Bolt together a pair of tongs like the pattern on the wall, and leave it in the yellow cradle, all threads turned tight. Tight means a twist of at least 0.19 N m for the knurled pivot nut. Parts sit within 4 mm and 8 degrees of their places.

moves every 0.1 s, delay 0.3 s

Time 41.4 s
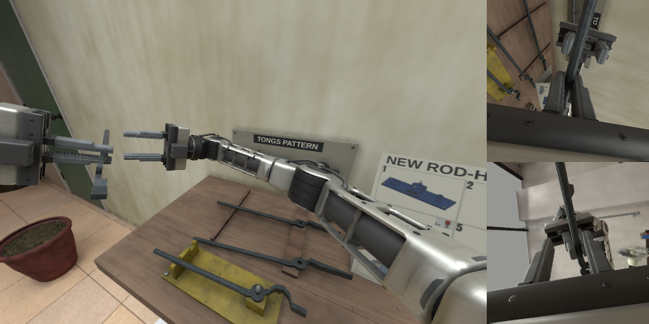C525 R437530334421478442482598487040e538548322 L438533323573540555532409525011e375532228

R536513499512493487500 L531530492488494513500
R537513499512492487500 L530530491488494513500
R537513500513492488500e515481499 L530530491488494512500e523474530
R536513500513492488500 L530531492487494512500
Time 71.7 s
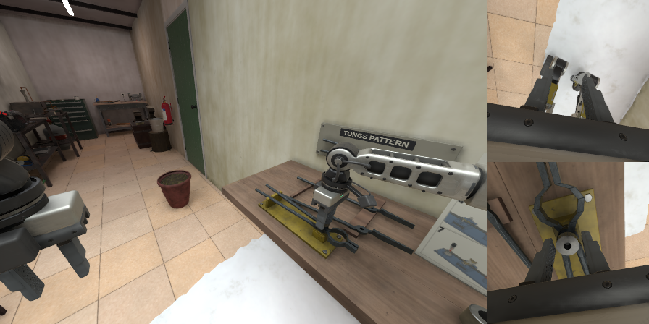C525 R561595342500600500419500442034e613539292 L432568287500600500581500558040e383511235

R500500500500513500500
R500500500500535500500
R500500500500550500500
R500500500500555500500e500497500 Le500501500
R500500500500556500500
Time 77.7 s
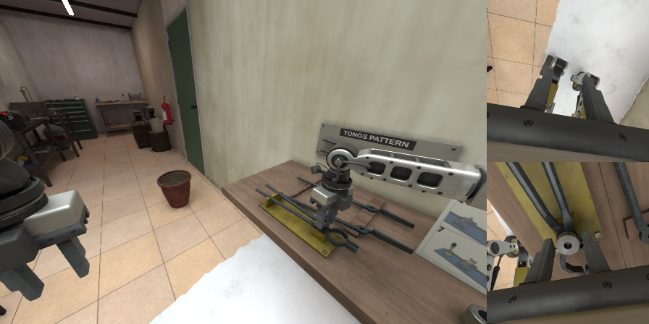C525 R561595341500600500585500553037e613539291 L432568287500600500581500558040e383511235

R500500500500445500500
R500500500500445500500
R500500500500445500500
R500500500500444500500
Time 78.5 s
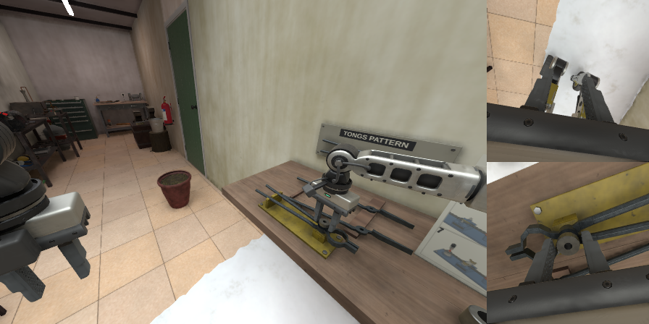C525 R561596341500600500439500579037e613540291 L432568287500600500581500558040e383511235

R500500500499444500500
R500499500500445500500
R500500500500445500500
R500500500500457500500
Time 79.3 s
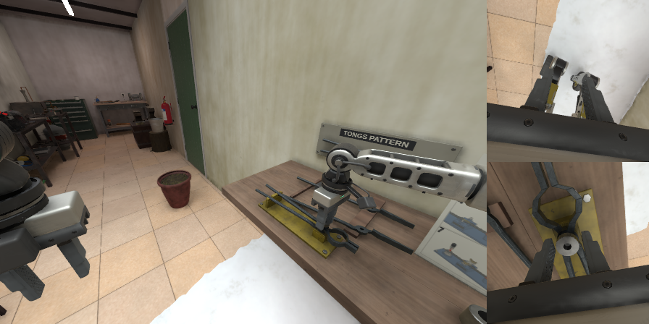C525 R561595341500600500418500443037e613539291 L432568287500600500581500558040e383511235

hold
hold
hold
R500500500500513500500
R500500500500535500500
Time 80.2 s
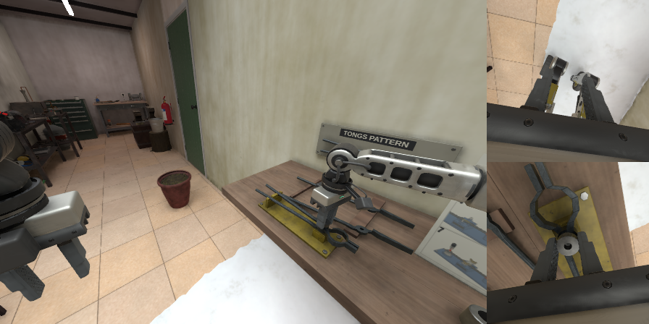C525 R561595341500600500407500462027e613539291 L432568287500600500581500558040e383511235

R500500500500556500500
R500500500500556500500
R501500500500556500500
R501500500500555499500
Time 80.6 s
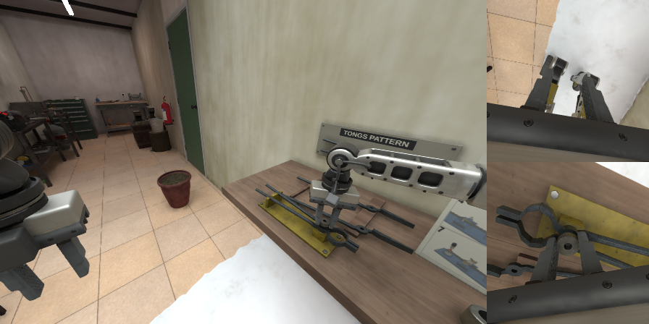C525 R561595341500600500414500552027e613539291 L432568287500600500581500558040e383510234

R501500499500555499500e500497501 Le500500500
R500500499500556500500
R500500499499556500500
R500500499499555500500
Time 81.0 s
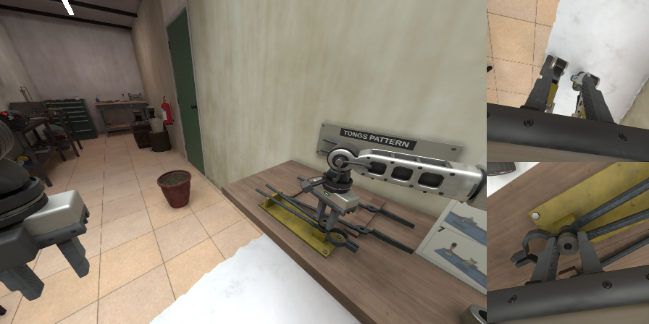C525 R561595342500600500471500596027e613539291 L432568287500600500581500558040e383510234

R500500499499555500500
R500500499499556500500
R500500499499556499500
R500500499499555499500
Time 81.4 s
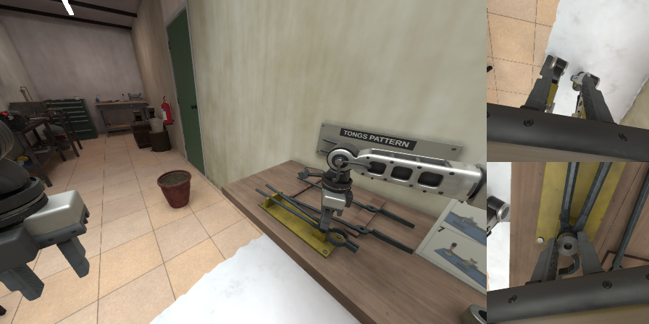C525 R561595342500600500551500586027e613538291 L432568287500600500581500558040e383510234

R500500499500555500500e500497500 Le500500500
R500500498500556500500
R500500499499556500500
R500500499499555500500
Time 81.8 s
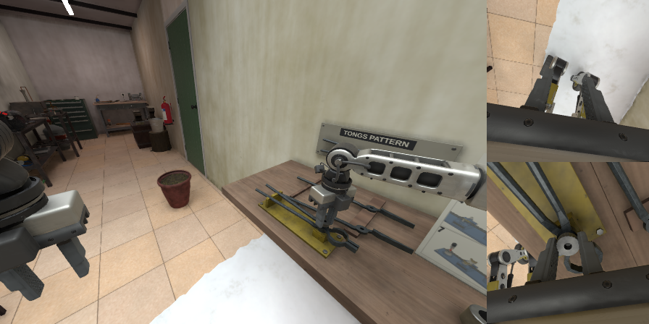C525 R561595342500600500598500520027e613539291 L432568287500600500581500558040e383510234

R500500499500555500500
R500500499500555500500
R500500499499556500500
R500500499500556500500
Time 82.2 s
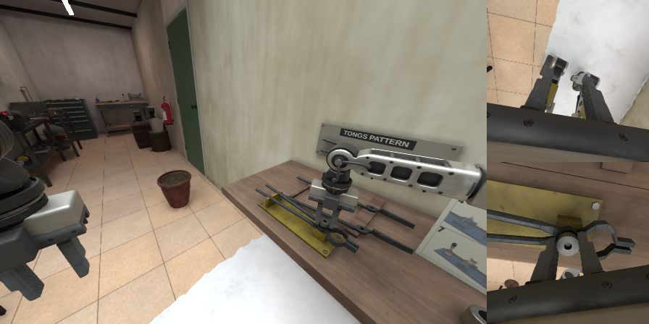C525 R561595342500600500574500433027e613539291 L432568287500600500581500558040e383510234

R499500499500555500500e500498499
R499500499500555500500 Le499503501
R500500499500543500500
R500500500500521501500
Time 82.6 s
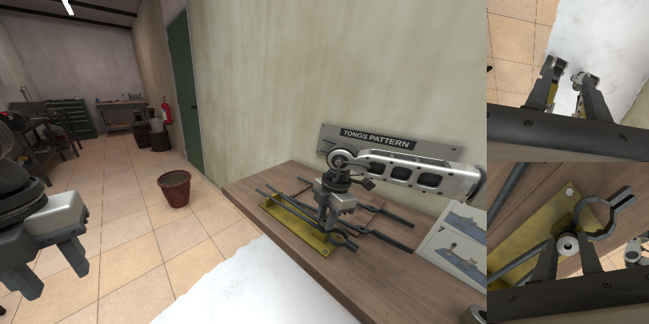C525 R561595341500600501500501400027e613539291 L432568287500600500581500558040e383510234

hold
hold
hold
R500500500500500500510
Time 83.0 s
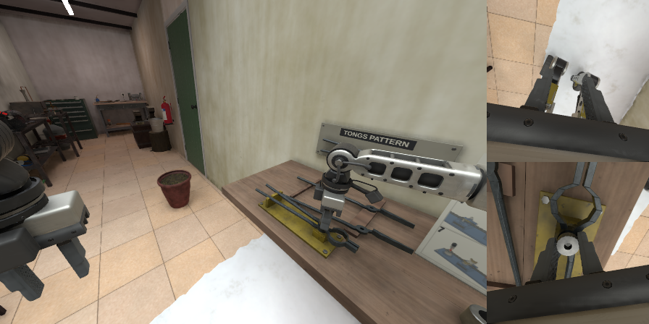C525 R561595341500600500452500412027e613539291 L432568287500600500581500558040e383511235

hold
hold
hold
R500500500500488500500
R500500500500466500500
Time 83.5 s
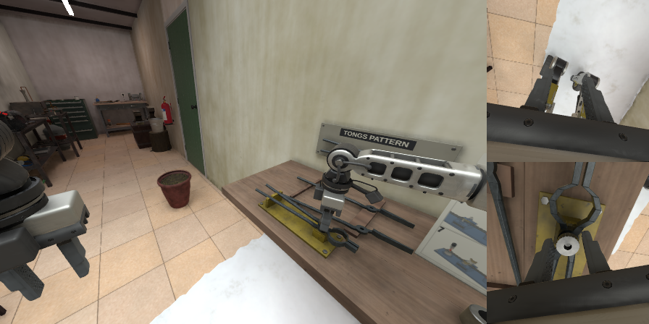C525 R561595341500600500452500412037e613539291 L432568287500600500581500558040e382511235

R500500500500450500500e500497501 Le500500500
R500500500500445500500
R499500500500444500500
R500500500500444500500
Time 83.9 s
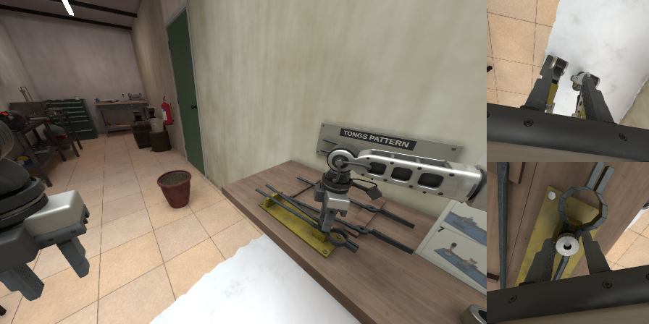C525 R561595341500600500483500401037e613539291 L432568287500600500581500558040e382511235

R500500500500445500500
R500500500500445500500
R500500500500444500500
R500500500500444500500
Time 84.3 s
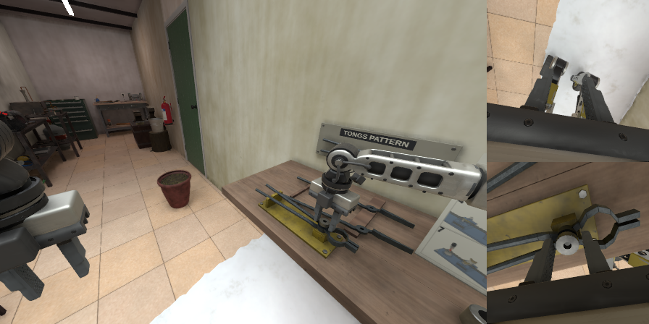C525 R561595341500600500562500422037e613539291 L432568287500600500581500558040e382511235

R500500500500445500500e500497500 Le500500500
R500500500500445500500
R500500500500445501500
R500500500500445500500
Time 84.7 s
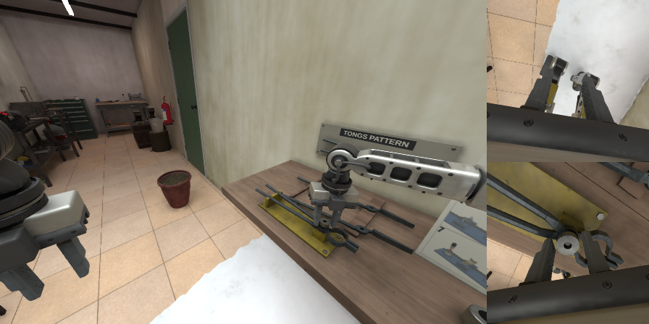C525 R561595341500600500600500493037e613539291 L432568287500600500581500558040e382511235

R500500500500444500500
R500500500500444500500
R500500500500445500500
R500500500500445500500
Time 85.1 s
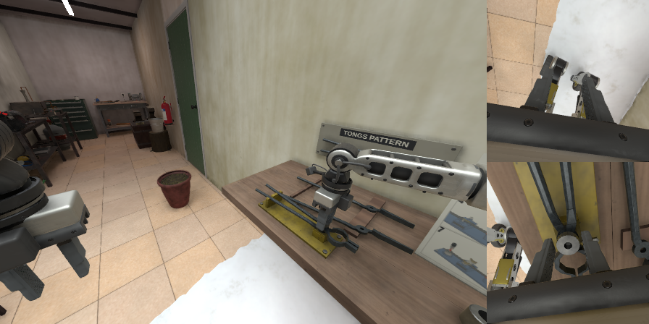C525 R561595341500600500564500577037e613539291 L432568287500600500581500558040e382511235

R500500500500444500500e500498499
R500500500500444500500
R500500500500445500500
R500500500499445500500
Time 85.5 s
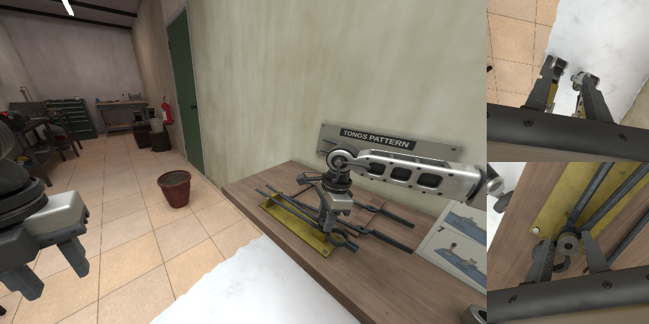C525 R561595341500600500497500600037e613539291 L432568287500600500581500558040e382511235

R500500500499445500500
R500500500500444500500
R500500500500444500500
R500500500500445500500e500497500 Le501500500
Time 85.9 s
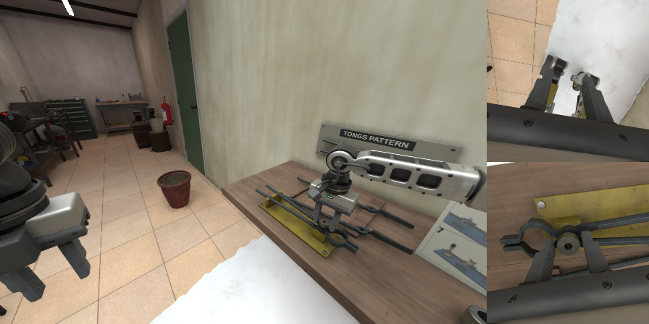C525 R561596341500600500424500565037e613539291 L432569287500600500581500558040e382511235

R500500500500445500500
R500499500500445500500
R501500500499457500500
R500500500500479500500
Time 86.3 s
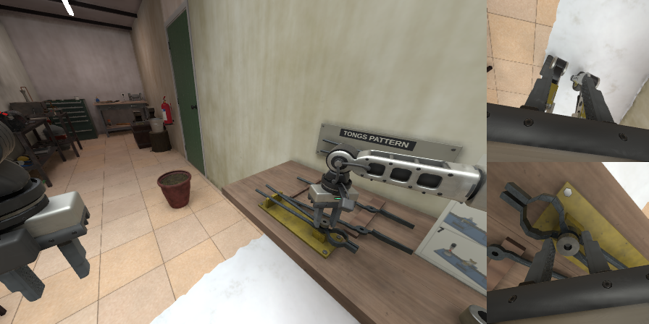C525 R561596341500600500401500487037e613539291 L432568287500600500581500558040e382511235

hold
hold
R500500500500500500463
hold
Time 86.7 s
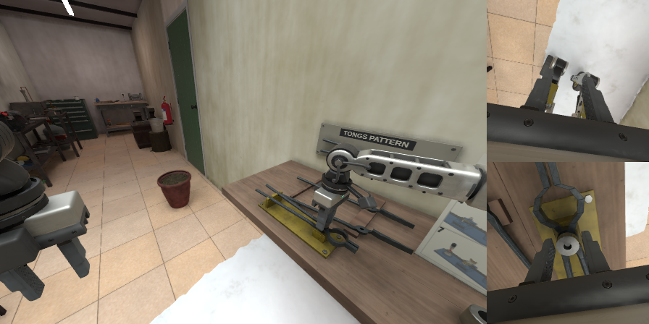C525 R561595341500600500419500441037e613539291 L432568287500600500581500558040e383511235

hold
hold
R500501500500513500500
R500501500500535500500
R500501500500550500500
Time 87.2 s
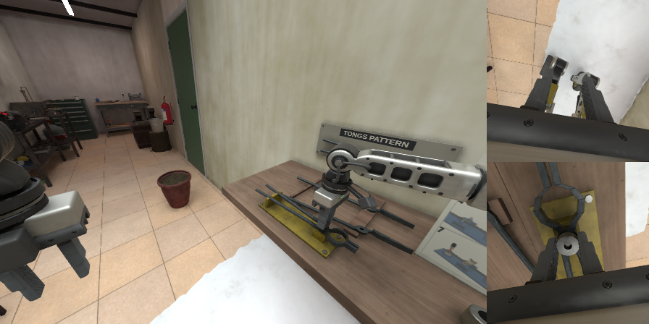C525 R561595341500600500419500441027e613539291 L432568287500600500581500558040e383511235

R500501500500554500500
R500501500500555500500
R500501500500556500500e500497500 Le500501500
R500501500500556500500
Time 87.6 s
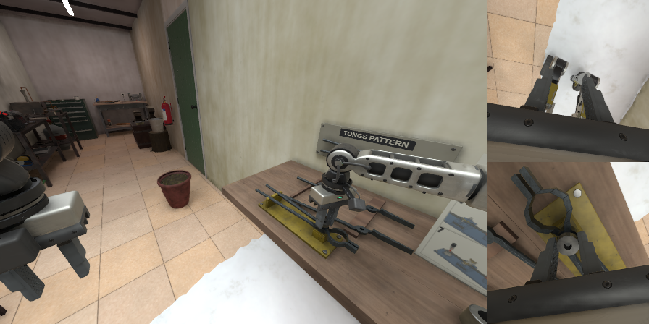C525 R561595341500600500402500482027e613539291 L432568287500600500581500558040e383511235

R501501500500555500500
R501501500500555500500
R501501500499556500500
R501501499499556500500
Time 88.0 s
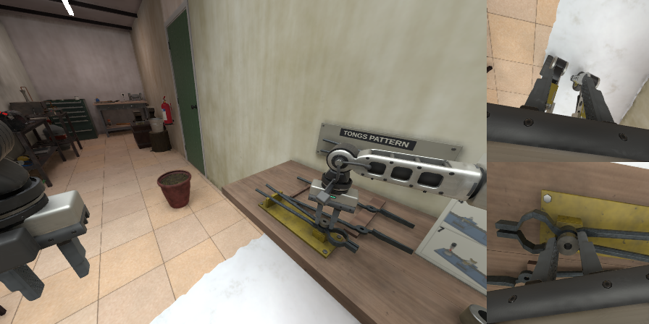C525 R561595342500600501420500561027e613538291 L432568287500600500581500558040e383511235

R500501499500556499500
R500501499500555499500
R501501499499555500500
R501501499499556500500e500497500 Le500500500
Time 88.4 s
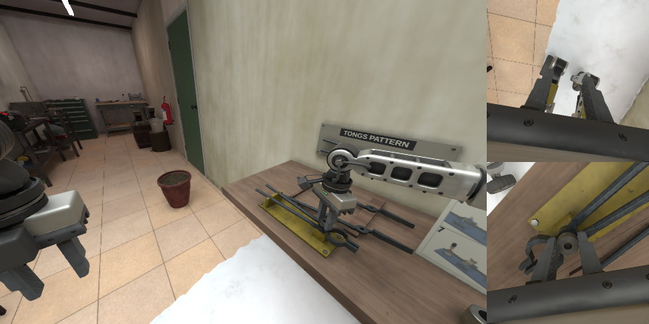C525 R561595342499600500491500600027e613539291 L432568287500600500581500558040e383511235

R500501499499556500500
R500501499499555500500
R500501499500555500500
R500501499500556500500
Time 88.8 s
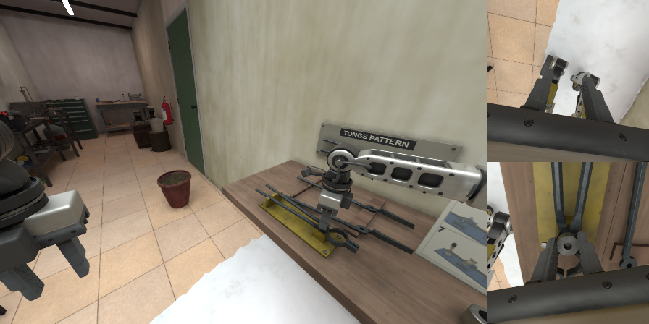C525 R561595342500600501568500573027e613539291 L432568287500600500581500558040e383511235

R500501499499556500500
R500501499499555500500
R500501499499555500500
R500501499500555500500e500498499
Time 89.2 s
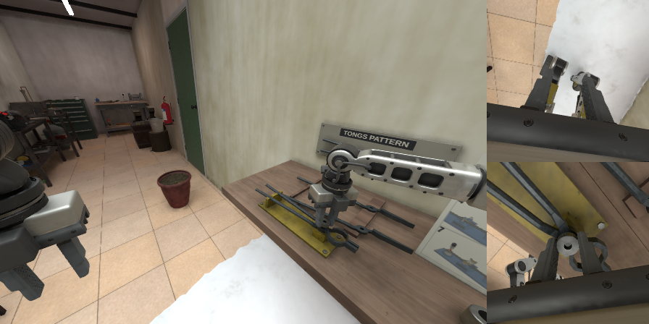C525 R561595342500600501600500499027e613539291 L432568287500600500581500558040e383511235

R500501499500556500500
R500501499500556500500
R500501499499555500500
R500501499500555500500
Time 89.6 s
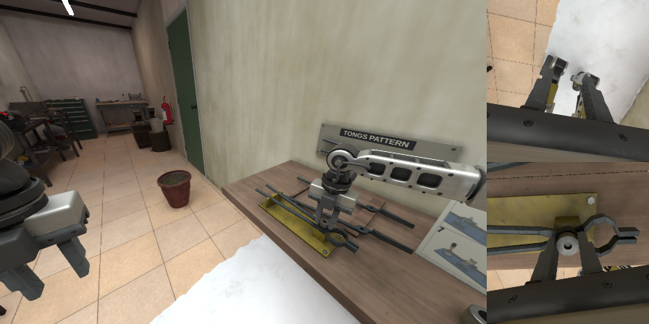C525 R561596342500600500567500425027e613539291 L432568287500600500581500558040e383511235

R500501499500556500500
R500501500500543500500
R500501500499521500500
hold
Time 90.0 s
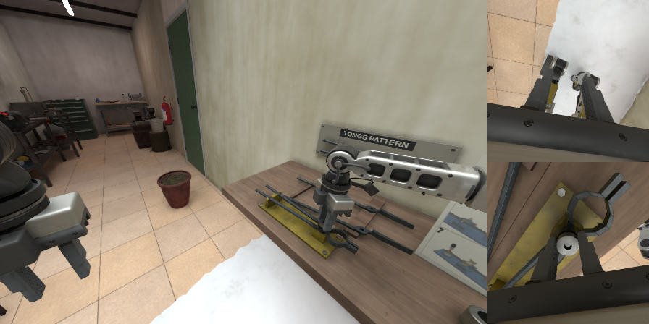C525 R561596341500600500489500401027e613539291 L432569287500600500581500558040e383511235

hold
R500500500500500500510
hold
hold
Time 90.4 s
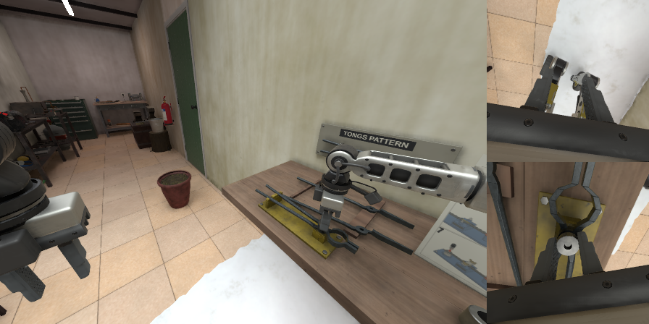C525 R561596342500600500452500413027e613540291 L432568287500600500581500558040e382511235

hold
R500500500500496500500
R500500500500478500500
R500500500500459500500
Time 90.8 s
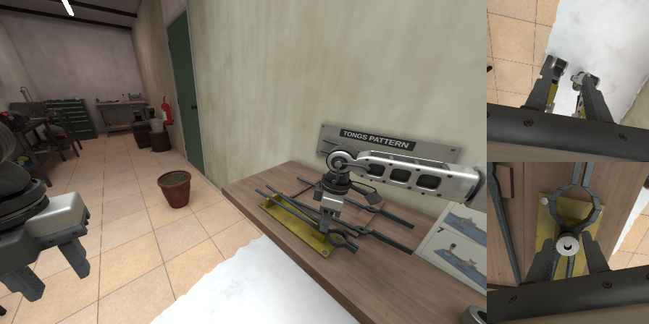C525 R561596341500600500451500413037e613540291 L432568287500600500581500558040e382511235

R499500500500450500500
R499500500500448500500
R500500500500448500500
R500500500500448501500
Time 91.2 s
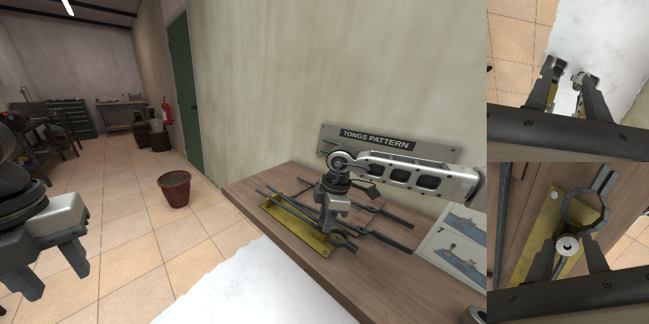C525 R561596341500600500491500400037e613540291 L432568287500600500581500558040e382511235

R500500500500448501500
R501500500500448500500
R501500500500448500500
R500500500500448500500e500497500 Le500500500
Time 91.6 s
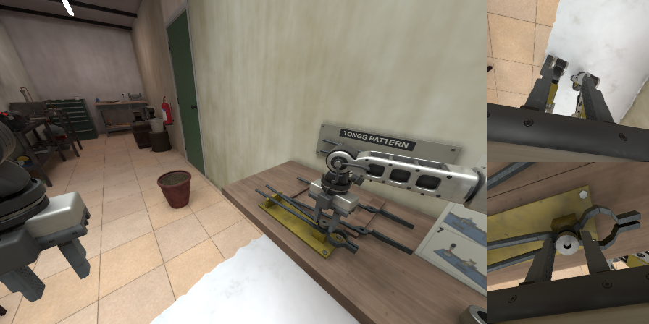C525 R561596341500600500564500423037e613540291 L432568287500600500581500558040e382511235

R500500500500448500500
R499500500500448500500
R500500500500448500500
R500500500500448501500
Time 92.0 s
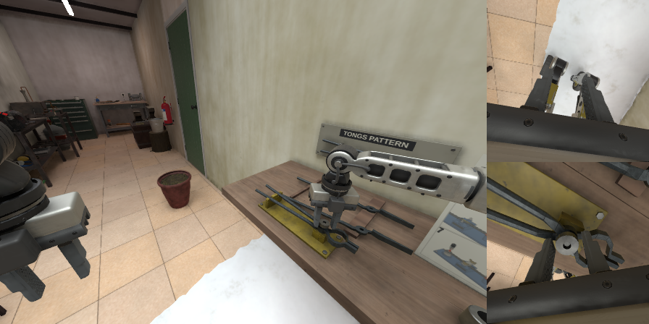C525 R561596341500600500600500490037e613540291 L432568287500600500581500558040e382511235

R500500500500449501500
R500500500500449500500
R500500500500448500500
R500500500500448500500
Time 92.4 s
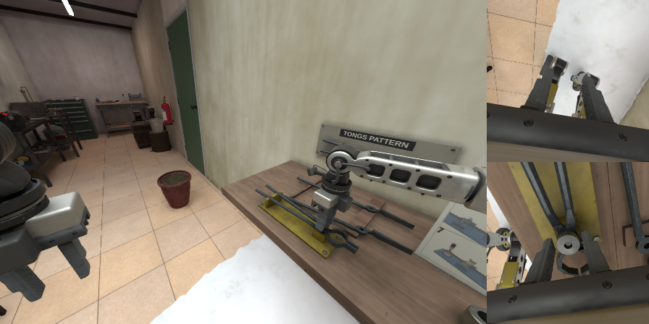C525 R561596341500600500577500563037e613540291 L432568287500600500581500558040e382511235

R500500500500448500500
R500500500500452500500e500497500
R500500500500470500500
R500500500500489500500
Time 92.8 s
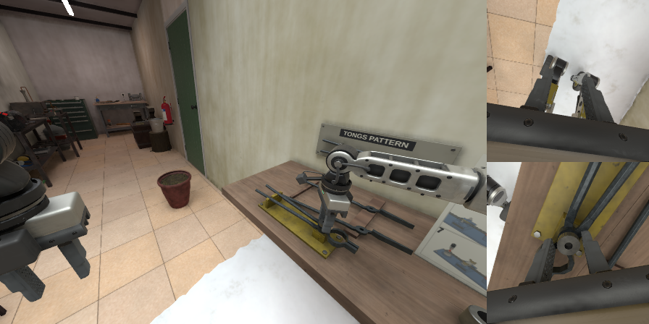C525 R561596341500600500501500600037e613541291 L432568287500600500581500558040e382511235

R500501500
R500500500500500500463
hold
hold
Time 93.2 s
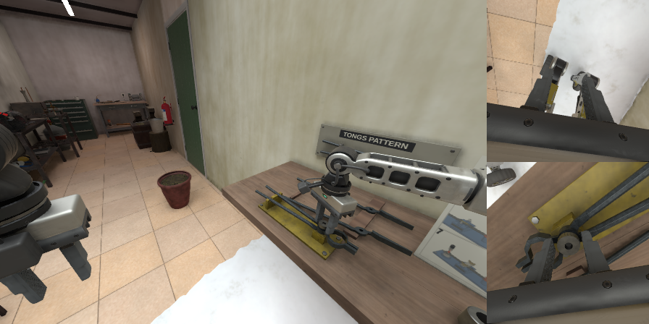C525 R561597341500600500474500597037e613541291 L432570287500600500581500558040e382512235

hold
R500500500500504500500
R500500500500523500500
R500500500500542500500
R500500500500551500500
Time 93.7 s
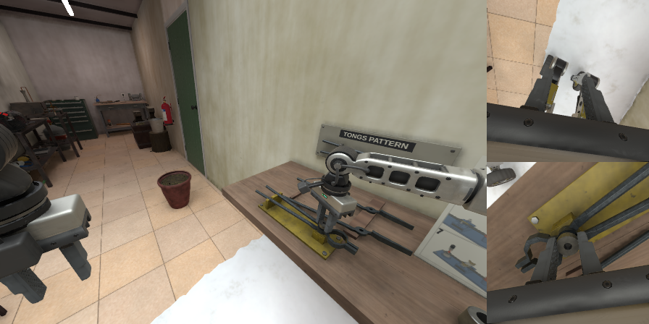C525 R561597341500600500474500597027e613541291 L432569287500600500581500558040e382512235

R500500500500553500500
R501500500500554500500
R501500499500554500500
R501500499500553499500
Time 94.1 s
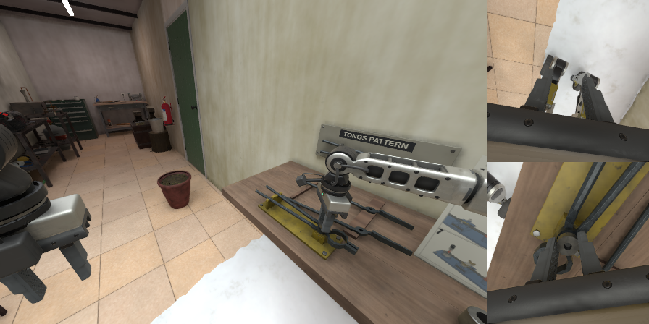C525 R561597342500600500536500593027e613541291 L432569287500600500581500558040e382512235

R500500499500553499500
R500500499500553499500e500497500 Le501500500
R500500499500553500500
R501500499500554500500
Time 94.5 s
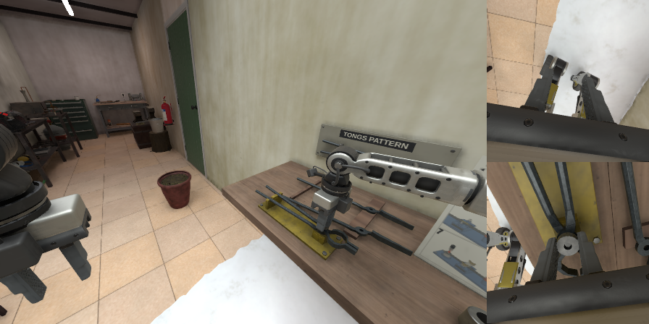C525 R561597342500600500588500548027e613542291 L432569287500600500581500558040e382512235

R500500499499554500500
R500500499499553499500
R500500499499553499500
R500500499499554499500
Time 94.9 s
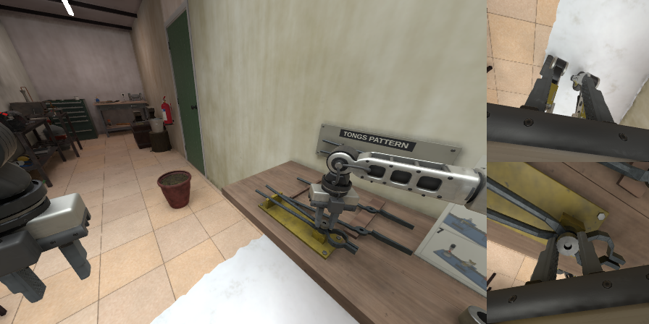C525 R561597342499600501596501471027e613541291 L432569287500600500581500558040e382511235

R500500499499552500500
R500500500499534500500
R501500500499515500500
R501500500
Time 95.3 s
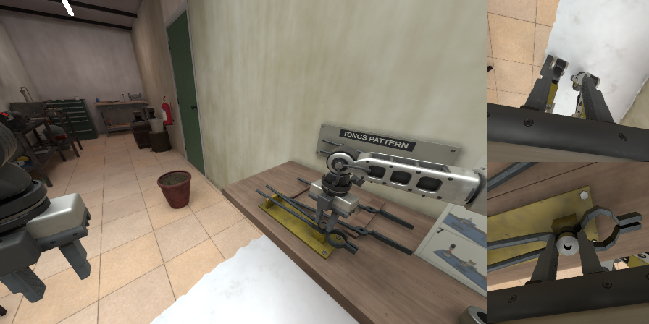C525 R561597341500600501548501412027e613541291 L432569287500600500581500558040e382511235

hold
R501500500500504499516
hold
hold
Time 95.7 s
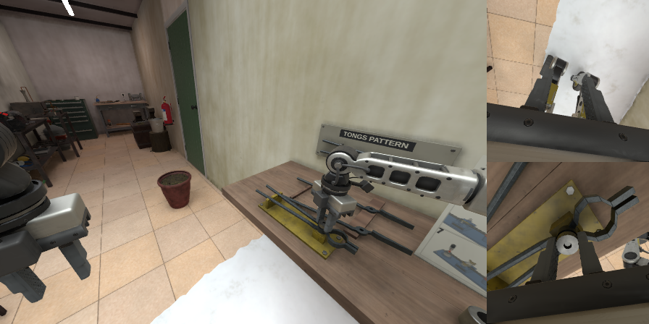C525 R561597341500600500522500403027e613541291 L432569287500600500581500558040e383511235

hold
hold
R500496500
R500490499500500500503
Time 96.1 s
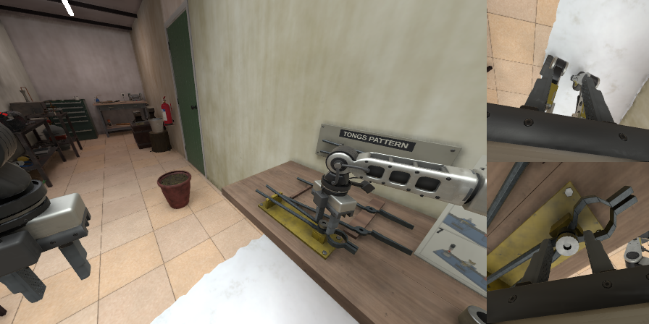C525 R561597341500600500520500402043e613541291 L432569287500600500581500558040e382511235

R500481497
R499472494500500501505
R498465488
R498461482500500500507
